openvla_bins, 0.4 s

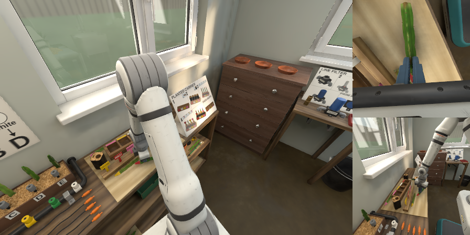R -176 230 802, -4 71 70, 38 66 -65, 5. Camera 730, 0 -77 -64

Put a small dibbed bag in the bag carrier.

128 134 132 124 131 126 36
